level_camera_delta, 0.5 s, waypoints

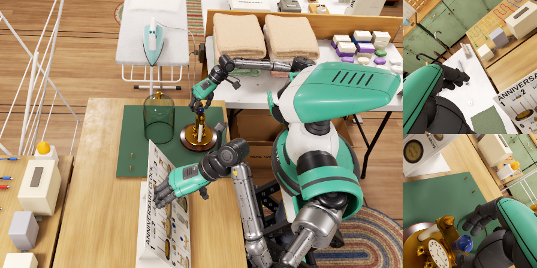R 83 1136 1195, -3 100 4, -84 0 -55, 34, tips 15 22 125, 24 71 126, 6 71 126, -10 41 63, -21 39 58. L 13 844 562, 0 100 0, 100 0 4, 96, tips 15 12 123, 21 -106 124, 4 -106 125, -13 -107 122, -28 -104 102. Base. Camera 1336, 5 73 68, 100 -7 0

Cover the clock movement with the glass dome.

R501476500500500500502t500498500i500502500m500502500r500499502l500500502 L500500500 B500500500
